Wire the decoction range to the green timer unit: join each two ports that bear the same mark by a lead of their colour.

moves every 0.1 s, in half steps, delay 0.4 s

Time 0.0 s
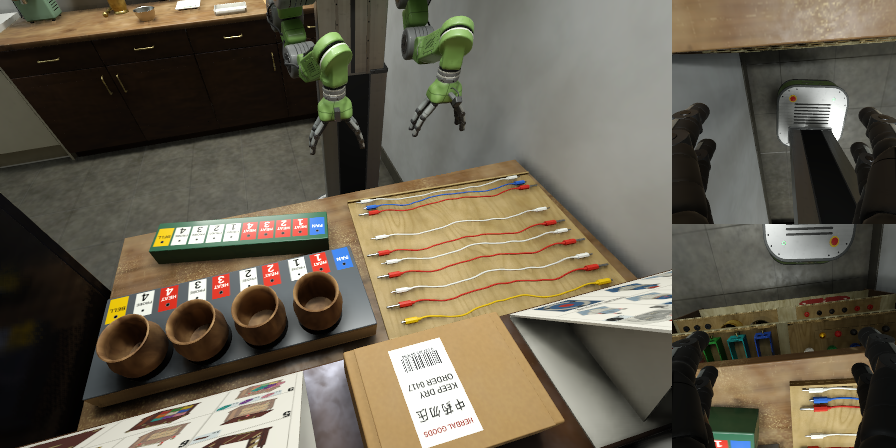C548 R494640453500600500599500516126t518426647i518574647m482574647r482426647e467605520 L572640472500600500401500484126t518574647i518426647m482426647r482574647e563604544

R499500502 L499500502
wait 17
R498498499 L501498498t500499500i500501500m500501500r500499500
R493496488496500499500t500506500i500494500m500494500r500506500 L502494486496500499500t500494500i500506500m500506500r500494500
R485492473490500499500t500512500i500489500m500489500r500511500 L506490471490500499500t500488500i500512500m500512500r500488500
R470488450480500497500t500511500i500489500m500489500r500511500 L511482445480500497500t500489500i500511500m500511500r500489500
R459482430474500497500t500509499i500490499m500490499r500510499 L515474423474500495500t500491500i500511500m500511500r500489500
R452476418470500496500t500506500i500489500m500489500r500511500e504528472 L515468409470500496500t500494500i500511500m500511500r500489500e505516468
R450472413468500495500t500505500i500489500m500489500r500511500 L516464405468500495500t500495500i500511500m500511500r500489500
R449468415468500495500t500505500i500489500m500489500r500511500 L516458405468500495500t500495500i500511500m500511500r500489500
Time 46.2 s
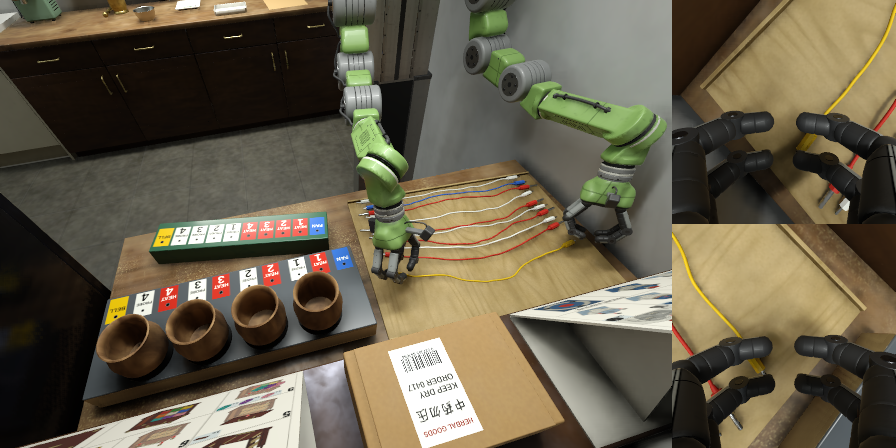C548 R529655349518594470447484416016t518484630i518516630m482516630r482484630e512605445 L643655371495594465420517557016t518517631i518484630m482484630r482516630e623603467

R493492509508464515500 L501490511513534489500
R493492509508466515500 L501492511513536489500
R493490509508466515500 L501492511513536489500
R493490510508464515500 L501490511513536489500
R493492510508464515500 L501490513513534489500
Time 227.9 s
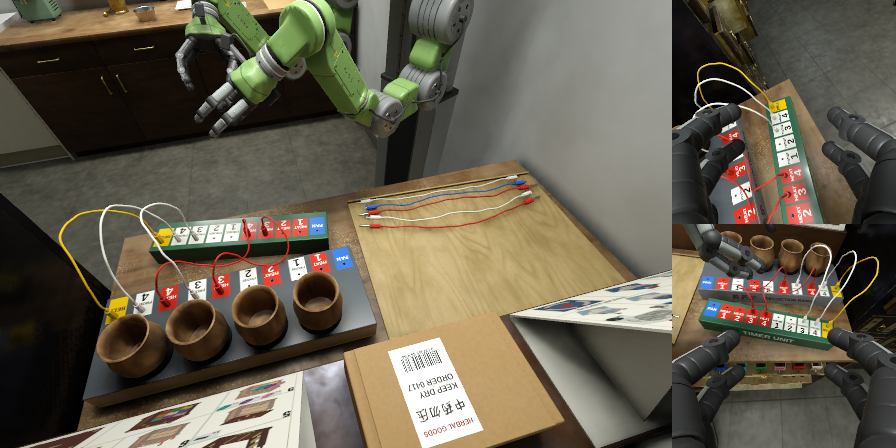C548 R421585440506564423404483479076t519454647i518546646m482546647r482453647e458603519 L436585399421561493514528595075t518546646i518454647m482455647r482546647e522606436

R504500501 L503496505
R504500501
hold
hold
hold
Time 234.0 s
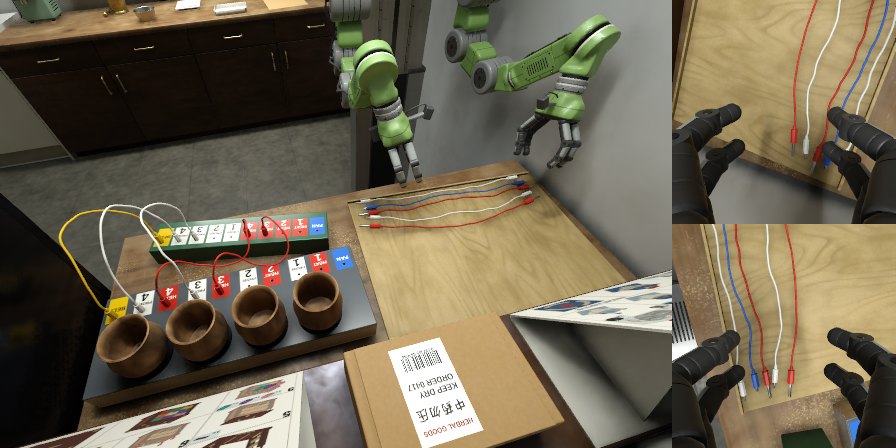C548 R534631406529595489506486401076t519454647i518546646m482546647r482453647e509611479 L623631418484594471460521589075t518546646i518454647m482455647r482546647e614614499

R446538508502492523500 L528538533517514484500
R465524505502494515500 L519524522511510489500
R482512503 L511512511
hold
L499498502
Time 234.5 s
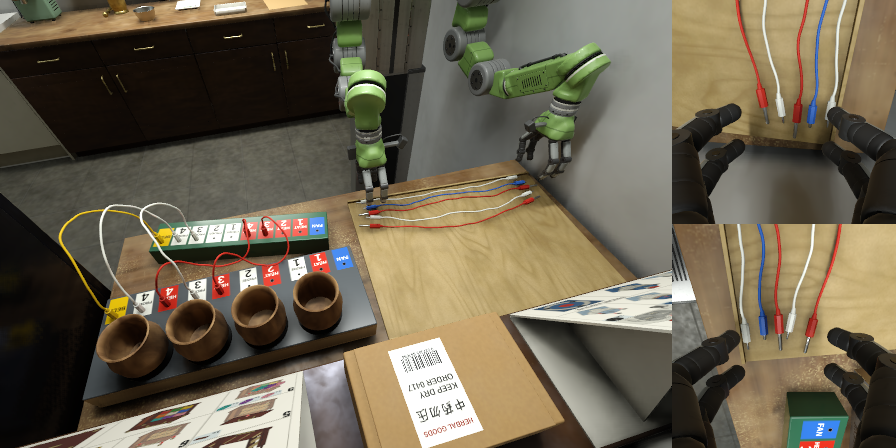C548 R515646408505600494518493402076t519454647i518546646m482546647r482453647e507616482 L633646429498600492479508597075t518546646i518454647m482455647r482546647e613616501

hold
R499498502499500502500
hold
R505508504506500502500 L493508502506500500500
R515524506516500502500 L485524502518500503500
R521538508524502505500 L477538502526500505500
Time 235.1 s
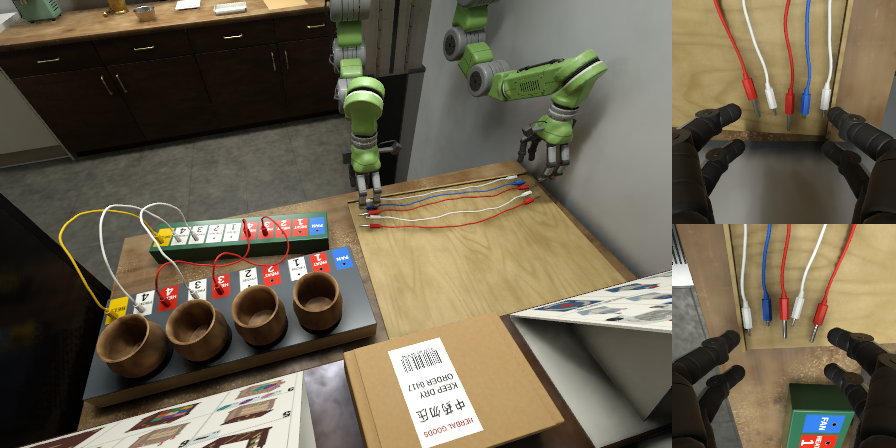C548 R512648409502600494520494402076t519454647i518546646m482546647r482453647e507617482 L634648430501600494481506598075t518546646i518454647m482455647r482546647e613617501

R523548508527502506500 L475548501528500504500
R518548509522500504500e510484478 L479550502522500502500e496482478
R509544507e505500491 L489544503e498498491
R503534505502500501500e502512501 L497532503e499510502
R498526506e500514500 L500526506e501514504
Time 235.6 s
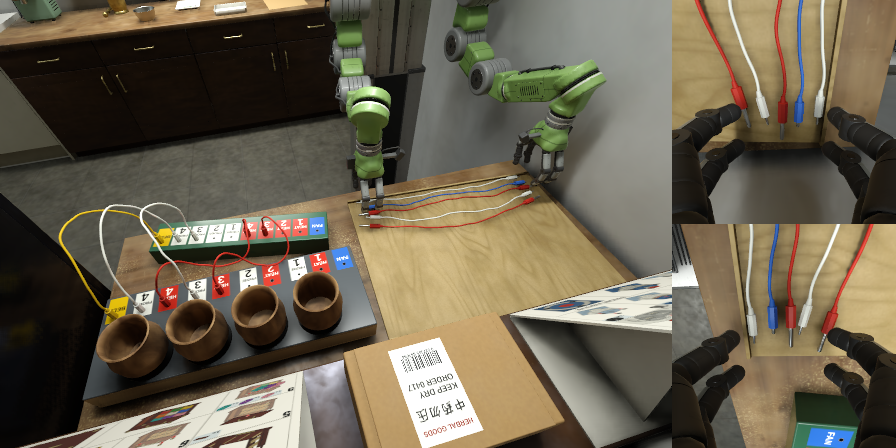C548 R515654410498600507519507402076t519454647i518546646m482546647r482453647e509614478 L630654431498600507481492598075t518546646i518454647m482455647r482546647e612613497

R501510498e501504496 L502510499e501502496
R501504490e501498488 L503504490e503496488
R504500478e503488480 L503500480e505488481
R506500471e504482472 L503500474e505486474
R507498469e505484468 L504500470m500499500
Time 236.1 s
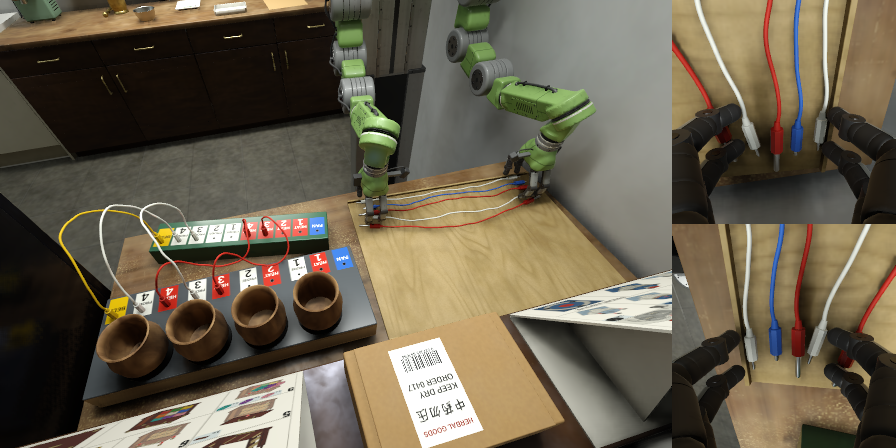C548 R517663411497599515519515403076t519454647i518546647m482546647r482453647e510614477 L629663431498599515481485597075t518546646i518454647m482455647r482546647e612614496

R507498469e505488468 L506498471
R507496469 L506498471
R507498469 L506498471
R507498469 L506498473
R507498469 L506498471
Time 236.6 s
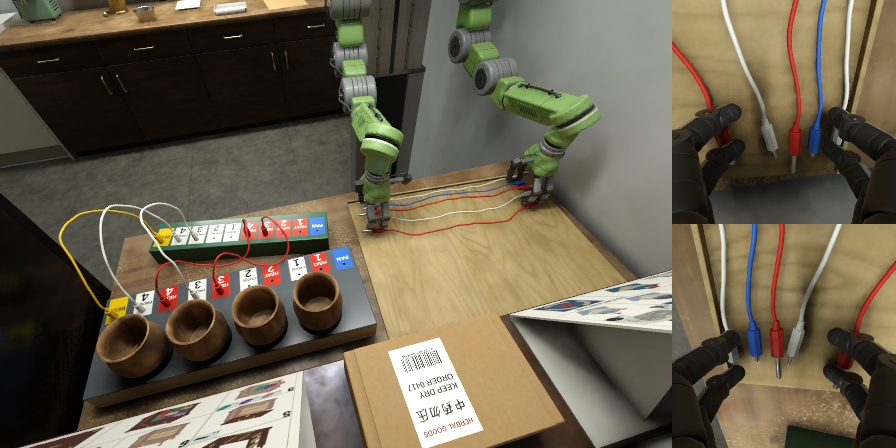C548 R518664404497599515519515403076t519454647i518546646m482545647r482453647e511611470 L630664425498599515481485597075t518546646i518454647m482455647r482546647e613611489

R505498468 L506498471
R504498470 L504498470
R505498476 L504498478
R504496487 L501496488
R501486496 L501486498
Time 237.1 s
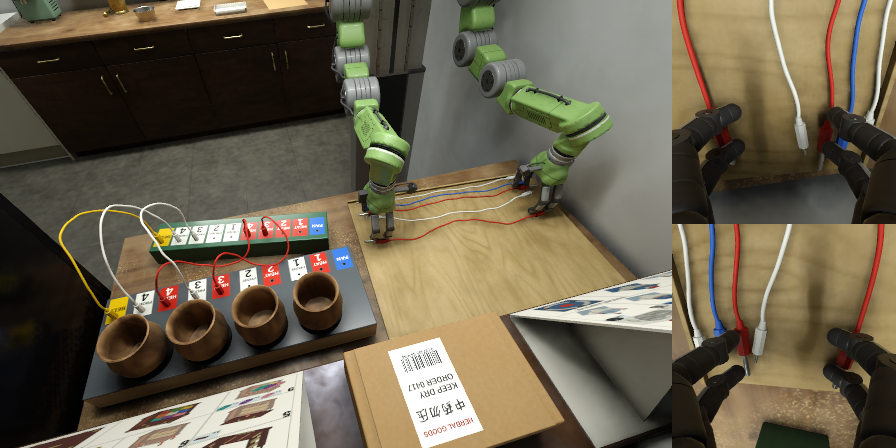C548 R520664395497599515519515403076t519454647i518546646m482545647r482453647e512608462 L632664417498599515481485597075t518546646i518454647m482454647r482546647e615608481

R499468502 L499468504
R498464520 L498464520
R495474546 L496476545
R493488571 L496488567
R492494581 L495494577
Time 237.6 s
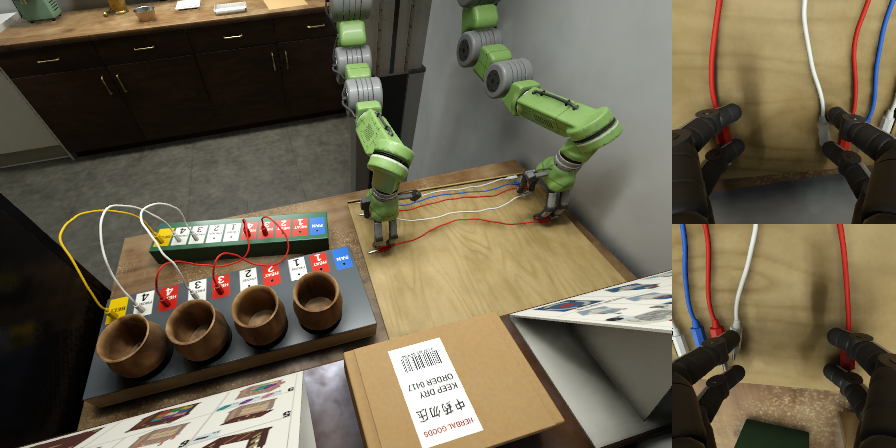C548 R521662390497599515519515403076t519454647i518546646m482546647r482453647e513605458 L632662412498599515481485597075t518546646i518454647m482454647r482546647e616605478

R491498585 L494498581
R491500583 L494500579
R493508569 L496508567
R495520548e496506543 L497520547
R497528526e498508522 L497526524
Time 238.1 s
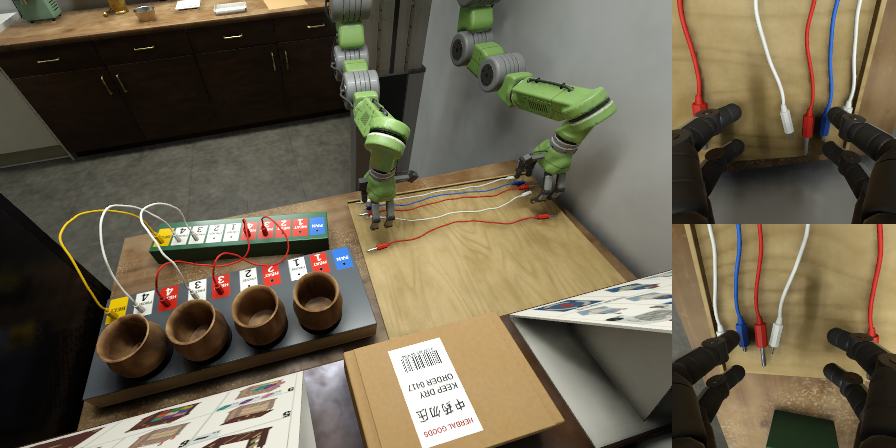C548 R520657405497599514519514403076t519454647i518546646m482546647r482453647e511607474 L631658426498599514481486597075t518546646i518454647m482454647r482546647e613608493

R499530510e500508508 L499528510
R500522500e500508500 L499522502e499492502
R501510496e502504494 L501510496
R503504490e502500486 L503500490
R506502479 L503500482
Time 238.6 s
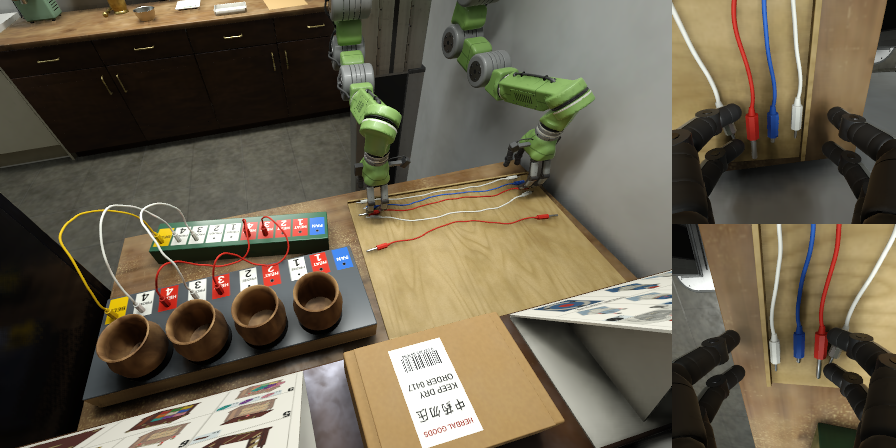C548 R518661418497599514519514403076t519454647i518546646m482546647r482453647e510609485 L630661438498599514481486597075t518546646i518454647m482454647r482546647e611612503

R507502469 L504500472
R508502463i500505501m500504501 L505500468
R508504465i500506501 L506500471m500498500
R507506467i500508501m500506500 L506502473i500497500
R507506475i500513501 L504502478
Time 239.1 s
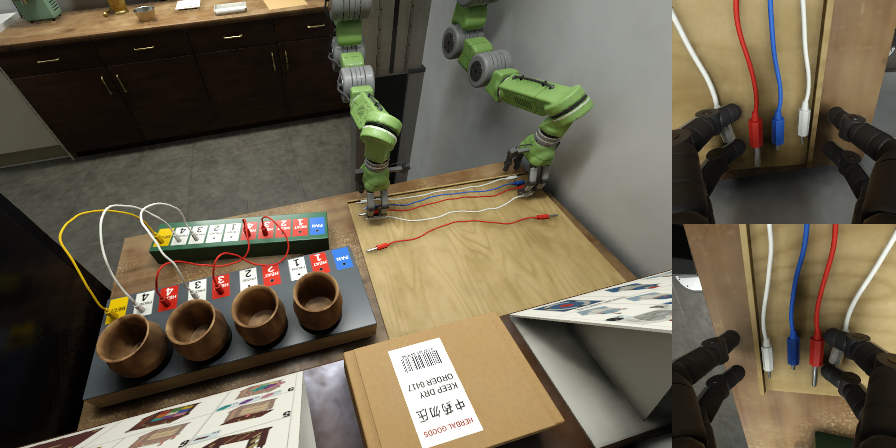C548 R519663414497599514519514403072t519454647i518542646m482544646r482453647e510609480 L631663436498599515481485597075t518546646i518454647m482455647r482546647e612609499

R504504487i500516501m500500499 L501502488i500494500m500496500
R500492494i500520501 L500490494i500494500
R497468495498500501500i500509500m500498500 L499470498500500500500i500492501
R493454481492500500500 L506454485492500500500
R487452459482500497500i500496500 L515450463482500497500i500499500m500501500
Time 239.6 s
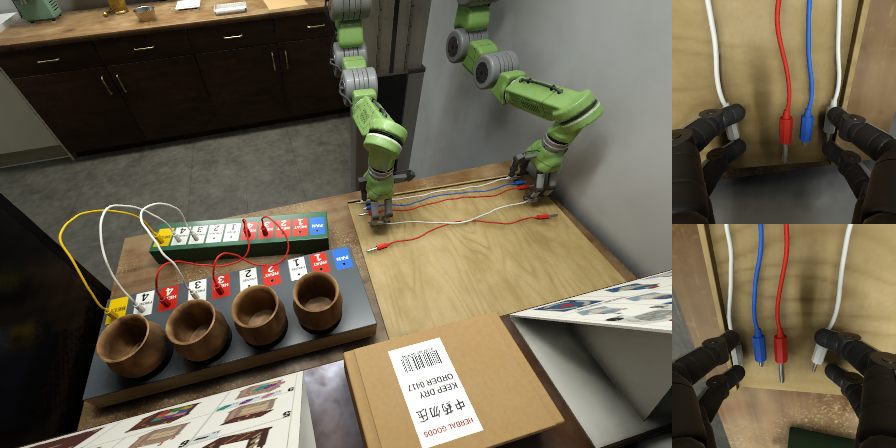C548 R521662406497599514519514403068t519454647i518538646m482548647r482453647e512607473 L632663429498599514481486597071t518546646i518459646m482455647r482546647e614608494

R481456441476500495500i500495500 L521456448476500495500i500502500
R481462436474500495500i500495500 L520464443474500495500
R487474451480500497500 L514476458480500497500
R492488477 L507488481490500497500
hold
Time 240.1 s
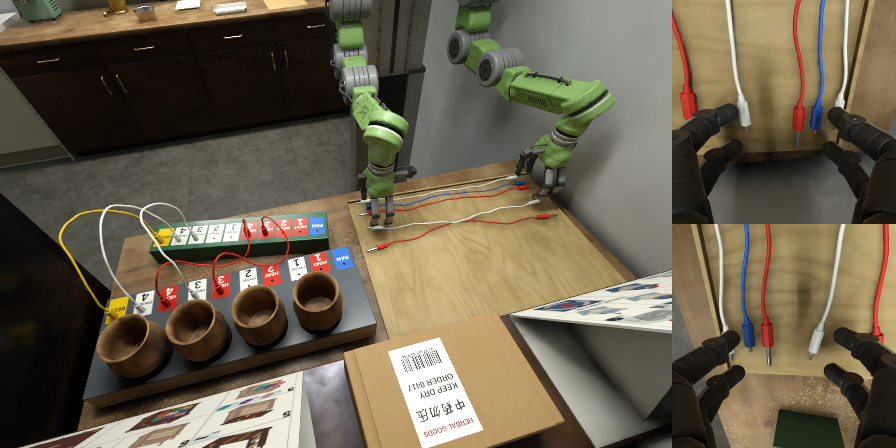C548 R519654399498600506519506402080t519454647i518550647m482546646r482453647e511604471 L634654422499600506481494598077t518546646i518452647m482453647r482546647e615604491

hold
R501498504 L499498504
hold
Rt500502500i500498500m500497499r500502500 Lt500498499i500502500m500503500r500497498
R501500502t500507494i500492493m500491492r500508493 L498502501t500493493i500508493m500508493r500492491
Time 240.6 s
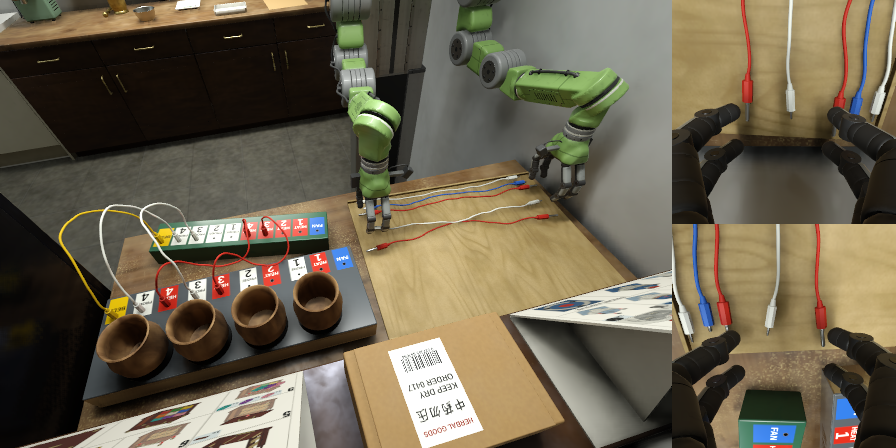C548 R516650390500600495519495402076t519454647i518547647m482546646r482453647e510604469 L637651414501600496481505598076t518546646i518453647m482453647r482546647e615605490

R505502504500502500500t500510488i500488487m500487485r500512487 L495502503t500489488i500512487m500512486r500487484
R507506506500504500500t500512485i500488485m500489486r500512485 L495506503500498500500t500488486i500512485m500512485r500489487
R509508507500504500500t500510490i500490490m500490492r500510490 L493506502t500490491i500510490m500510491r500490493
R509508505501506498500t500507495i500490495m500490497r500510495 L493508502502498501500i500510496m500510496r500490498
R509508505501506498500t500503499i500490499m500489500r500510499 L492508500502498501500i500510499m500510499r500489499
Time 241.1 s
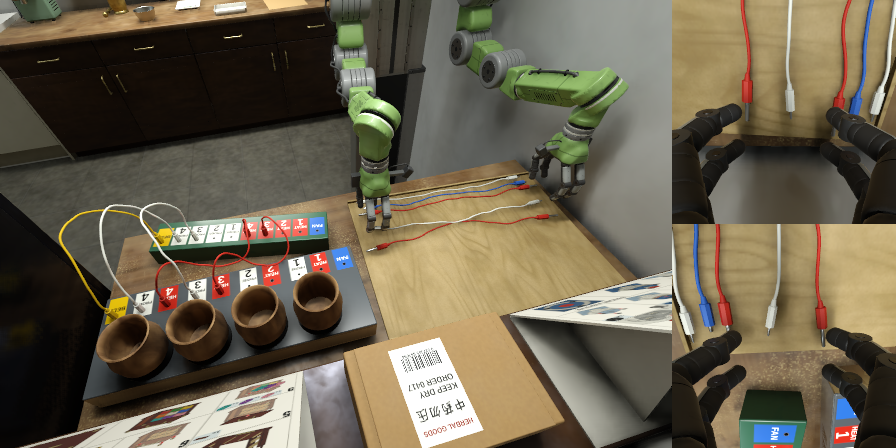C548 R517650390500600495519495402065t518459643i518540643m482539642r482460643e510604469 L637651414501600495480505598064t518540642i518460643m482460643r482539641e615605490

R509510505500506500500t500503500i500488500m500489500r500512500 L492510500t501498499i500512499m500512499r500489499
R509510505502504501500t500505500i500495500m500495500r500505500 L492508500500498500500t501494500i500505500m500505500r500495500
R509508505502504501500t500507500i500495500m500495500r500505500 L493508502t500492500i500505500m500505500r500496500
R509508507500506500500t500510500i500497500r500503500 L493508502500498500500t500495500i500501500m500501500r500499500
R509508507500506500500t500505497i500489495m500489495r500511495 L493510502502496501500t500495497i500512495m500511495r500489495
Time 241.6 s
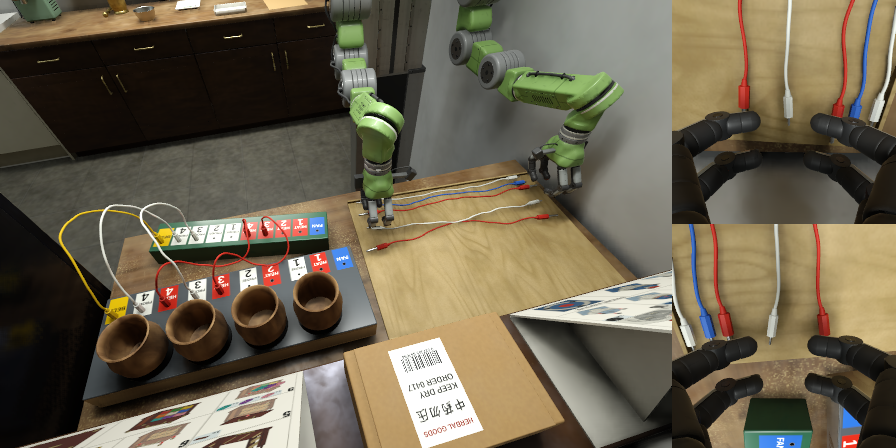C548 R519653391501600496514496401035t519472631i518523631m482522631r482477631e511605470 L635653414501600497479504598035t518528631i518477631m482477631r482522631e615606490

R509508505501506498500t500500499i500498500m500499500r500502500 L491508502t500499500i500502500m500502500r500499500
R509508505502504499500t500502501 L492508500t500496501
R509508505502504501500t500508498i500491496m500492496r500509496 L492510500499498502500t500493497i500508496m500508496r500492496
R509508505500506500500t500502501i500502501m500502501r500498501 L494508500t500498500i500498501m500498501r500502501
R509508507500506500500t500500501 L493508502502498501500t500500501
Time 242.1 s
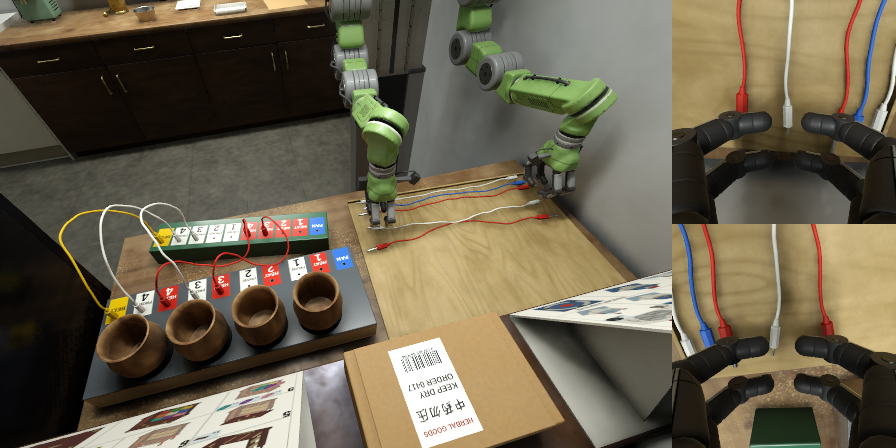C548 R522655392500600497510497401014t519482629i518513629m482512629r482487629e511606470 L633656414501600498476503597016t519519629i518487629m482487628r482513628e614607490

R509508507500506500500 L493508502502498501500
R509508505500506500500m500503501 L491508502
R507510504502504501500 L491510502500498500500
R507510504502504501500 L493510502
R509508505501506498500 L494508500502498501500
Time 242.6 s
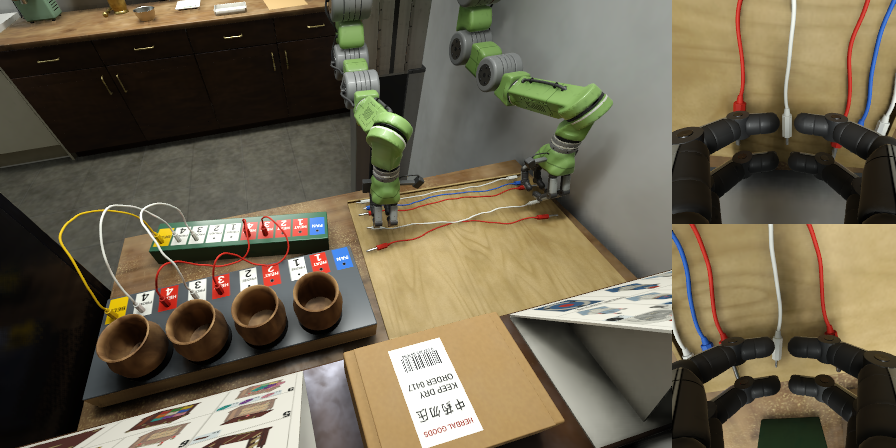C548 R524658393500600498505498400013t519485631i518514630m482514630r482486630e512607470 L631658414500600498475502597014t519516630i518486630m482486630r482514630e613607489

R509508507501506498500e502508501 L491508502502498501500
R509510507500506500500e503510497 L491508502500496500500
R509512507502504501500e505510497 L493510502e498504499
R507518504 L496518501
R503528503500502500500 L498528501
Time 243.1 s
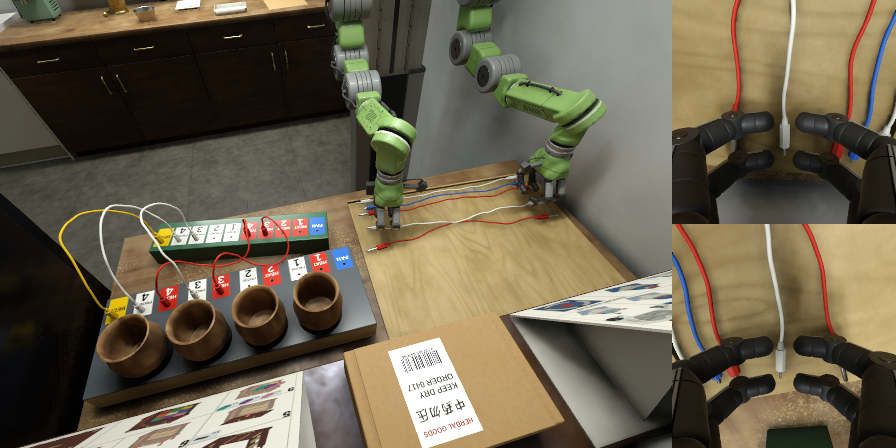C548 R526661394500600499500499400015t519485631i518516631m482515631r482484631e513608470 L630661413500600500473500596015t519516631i518484631m482484630r482516630e613608489

R501532502 L499534502502500501500
R499530502 L499530502
R499520502 L499520502
R499512502 L499512502
hold
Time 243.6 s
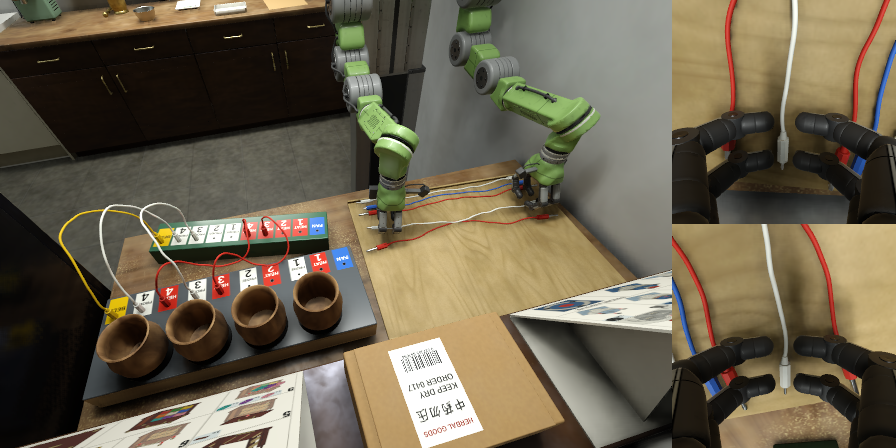C548 R528666394500600500497500400015t519485631i518516631m482516631r482484631e514611470 L628666413500600500472500596015t519516631i518484631m482484630r482516630e612610489

hold
R499502502
Rt500499500
hold
Rt500503500i500497500m500497500r500503500 Lt500496500i500503500m500503500r500497500
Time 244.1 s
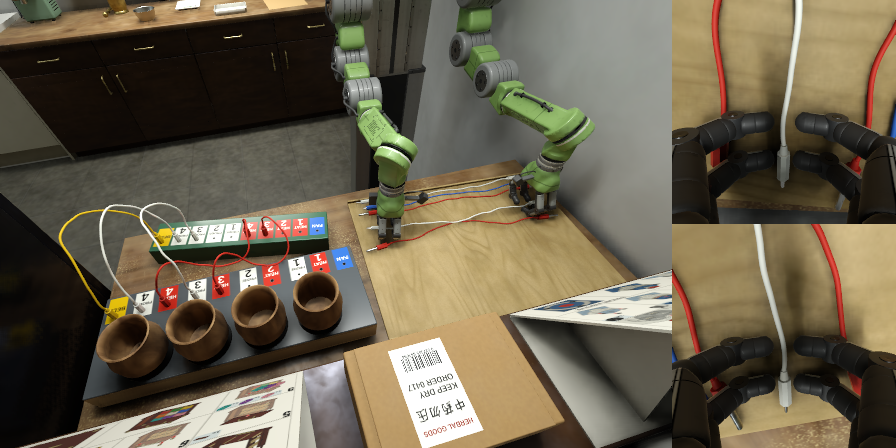C548 R528670394500600500497500400015t519485631i518516631m482516631r482484631e514612470 L628670413500600500472500596015t519516630i518484631m482484630r482516630e612612489

Rt500505500i500495500m500495500r500505500 Lt500494500i500505500m500505500r500495500
hold
Rt500504500i500495500m500495500r500505500 Lt500496500i500505500m500505500r500495500
Rt500503500i500495500m500499500r500500499 Lt500497500i500505500m500499500r500500501
Rt500503500i500495500m500500499r500499500 Lt500497500i500505500m500499500r500501500
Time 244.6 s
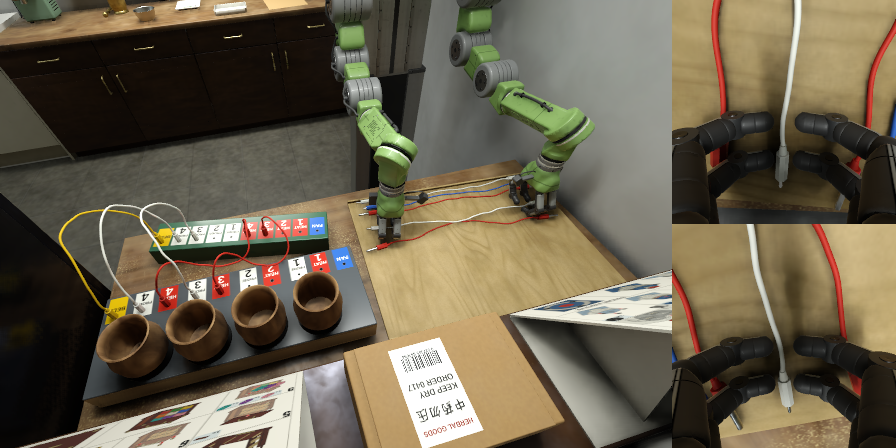C548 R528670394500600500497500400012t519486631i518514631m482515631r482485631e514612470 L628670413500600500472500596012t519514631i518485631m482485630r482515630e612612489

Rt500504500i500495500 Lt500497500i500505500r500501500
Ri500495500 Lt500496500i500505500
Rt500504500i500494500 Lt500496500i500506500
Rt500500499i500498499m500499500r500501500 Lt500495499i500506499
Rt500510492i500483488m500484491r500516490 L499504504500500500500t500495496i500510494m500509496r500491496
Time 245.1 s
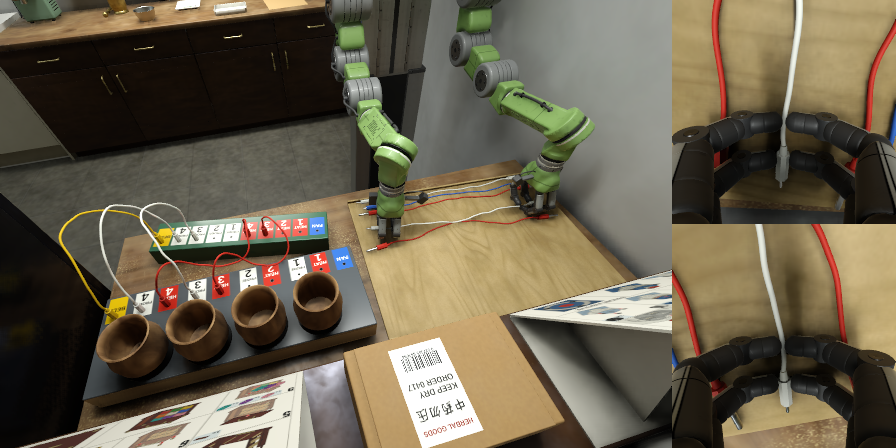C548 R528670394500600500497500400001t519491631i518508631m482513631r482487631e514612470 L628670413500600500472500596001t519508631i518491631m482487631r482512631e612611489

Rt500519483i500471474m500472479r500529478 Lt500485487i500524481m500523484r500477484
Rt500525478i500465464m500467469r500534468 Lt500477478i500534466m500532471r500468471
Rt500523479m500468470r500533470 Lt500476477i500535464m500533470r500467469
Rt500522481i500467467m500468471
R499494502 L499494502t499478480i500533467r500467471
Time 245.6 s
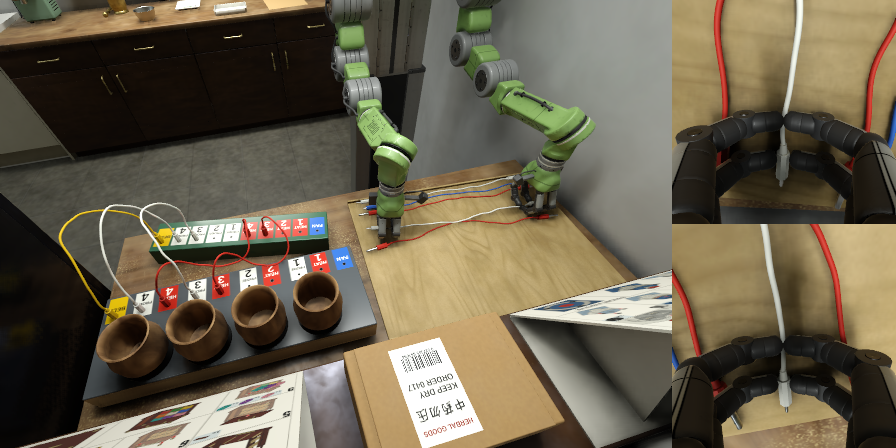C548 R528670394500600500497500400000t519493630i518507631m482510629r482489629e514612470 L628670413500600500471500596000t519506631i518492632m482489630r482511630e612612489

R499486502i500467468 L499486502i500533468
R499470502 L499470502e501494496
R499456502 L499456502e502490494
R504440499499502498500 L497442497498498501500i500534467
R510432494496502493500 L493432490494496507500
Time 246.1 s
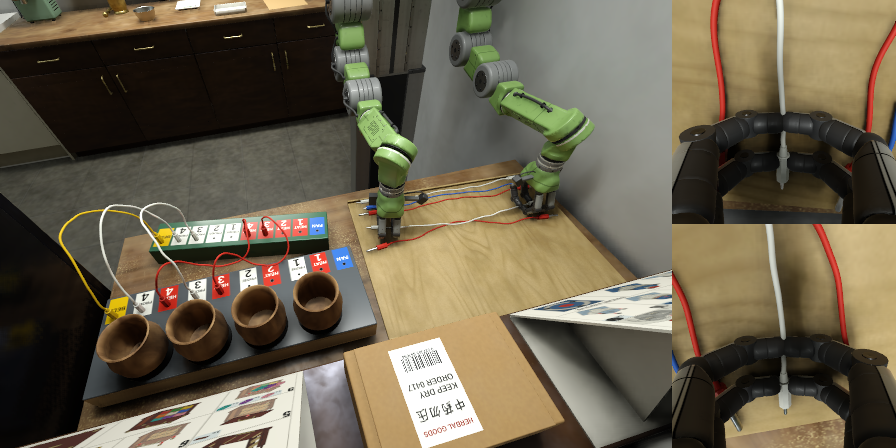C548 R528670394500600500497500400000t519495628i518505629m482510628r482490629e514612470 L628670413500600500472500596000t519504629i518494629m482490629r482510628e612611489

R522428488492506483500 L484428477486490513500
R533426480488508476500 L475424462481486517500
R539422473485510473500 L471422455476484520500
R539418472483510470500e493482494 L470418450473484522500
R537414471482510468500e492486492 L473414449473484523500
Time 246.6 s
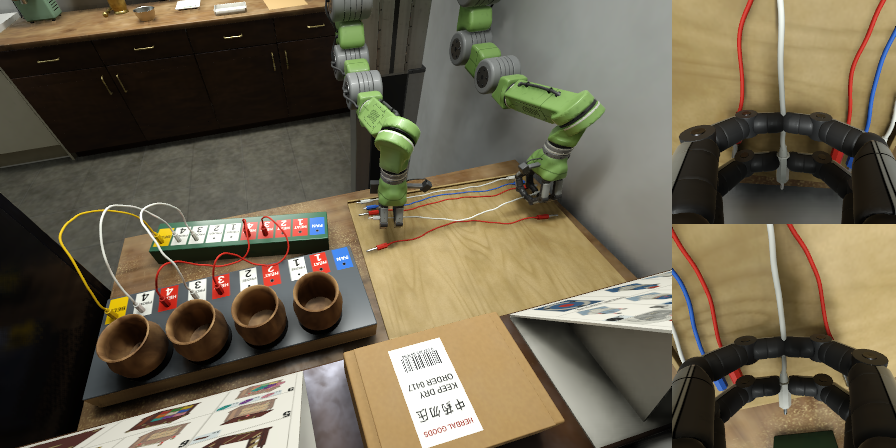C548 R529657393504600498496498400000t519495628i518505629m482510628r482490629e513605470 L627657411497600496469502595000t519504630i518494630m482490629r482510628e613606488

R535412470484510468500 L477410450475484524500
R533406470483510470500 L481408451475482524500
R531406471483510470500 L483406451473482522500
R528404473483510470500 L486404454473484522500
R526404474485510471500 L488400455473484522500
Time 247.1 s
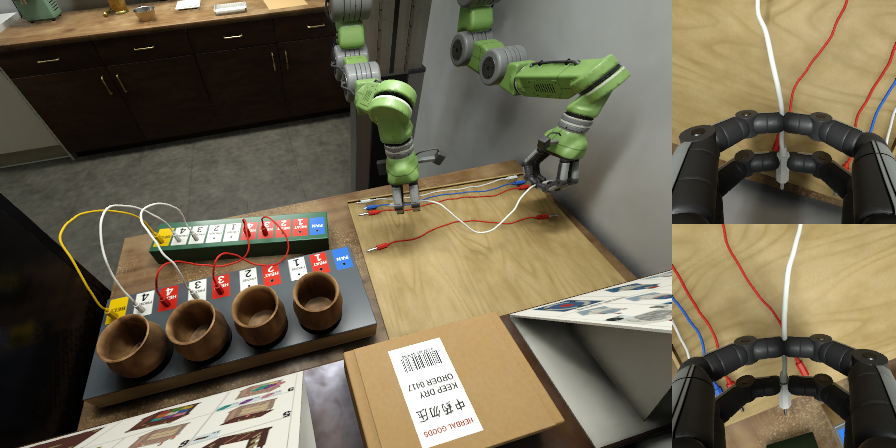C548 R540636385528594482484486402000t519495628i518505629m482510628r482490629e512600469 L619635398481594473454516588000t519504630i518494630m482490629r482510628e614599486

R522400475485508473500 L491402458475484522500
R520400474483508472500 L495402459476484520500
R517400476485508473500 L498402462476486520500e511480484
R515404477487508473500 L500402465478486519500t500477479e511480484
R511422484489508478500 L501422473481488515500e508482486
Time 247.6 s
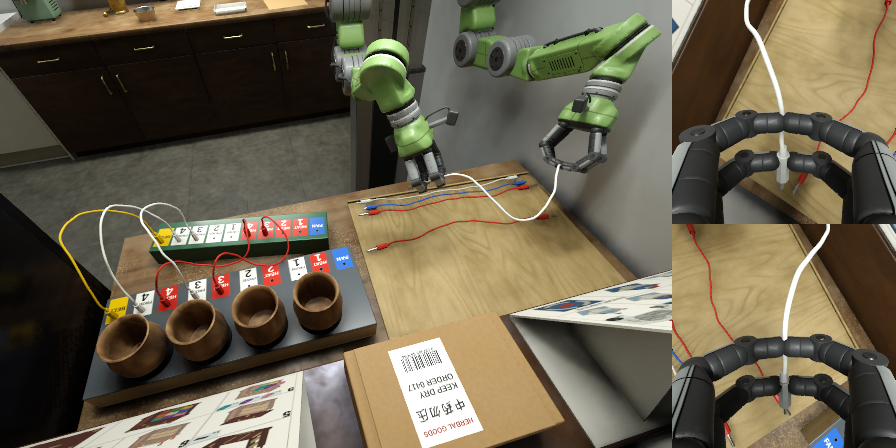C548 R549610377549581467471479407000t519495628i518505629m482510628r482490629e510593466 L615610384469580449438524575000t519504630i518494630m482490629r482510628e616592483

R507446490492506485500 L500446484487492511500e505488491
R503472497494502492500 L500474494i500534466e504496495
Le501498496
L499498502
L499498502498500499500
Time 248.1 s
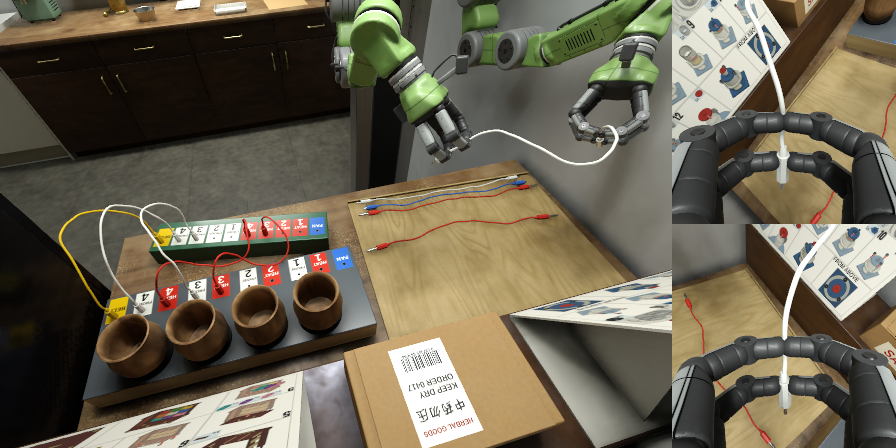C548 R553587370562564455460476412000t519495628i518506629m482510628r482490629e509588464 L615587374465564432426525562000t519504630i518494630m482490629r482510628e619587480

hold
hold
hold
hold
hold
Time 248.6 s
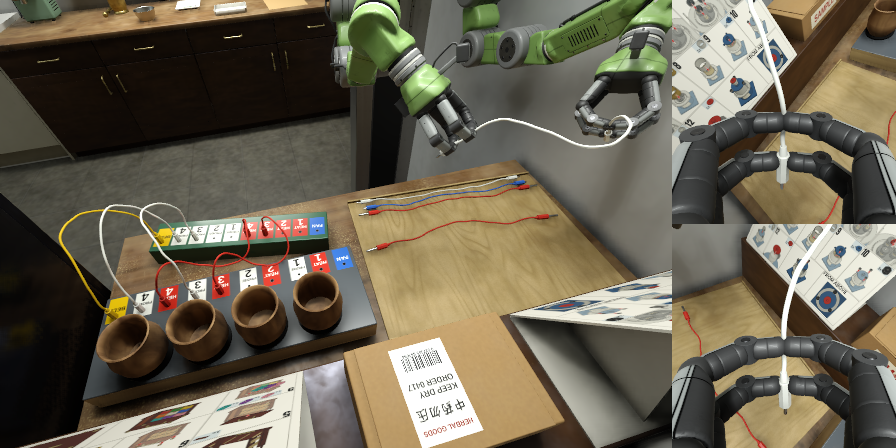C548 R553585370563562453459476412000t519495628i518506629m482510628r482490629e509588464 L615585373465562430425526561000t519504630i518494630m482490629r482510628e619587480

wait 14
B500498494
B501494480
B502489461
B502485446
B502483439
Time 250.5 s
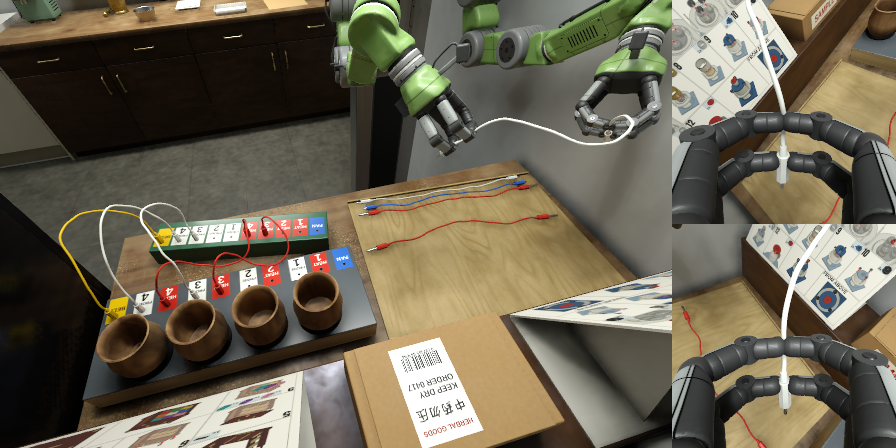C548 R552585370563562453459476412000t519495628i518506629m482510628r482490629e508588464 L614585373464562430425526561000t519504630i518494630m482490629r482510628e618587480

B502483440
B502485449
B501490465
B500496484
B501497487
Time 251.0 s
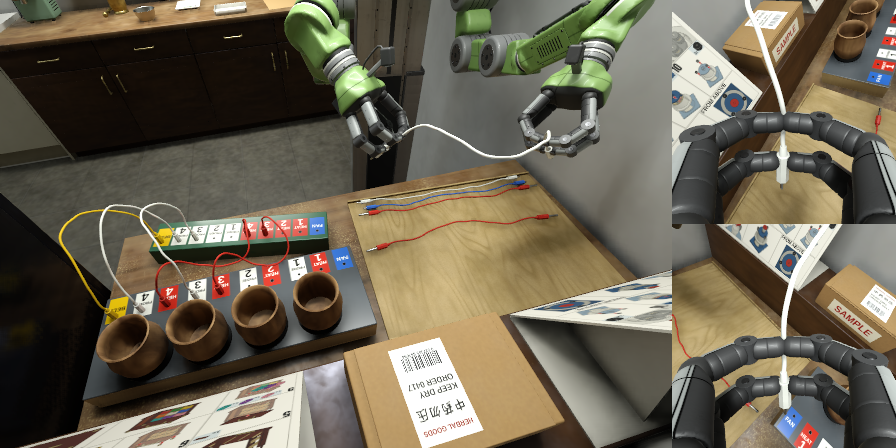C548 R512585369553562442443476421000t519495628i518506629m482510628r482490629e487588471 L573585361452562438438526574000t519504630i518494630m482490629r482510628e598587466

B503494474
B505489455
B506485443
B506483439
Ri500467467 B506484442
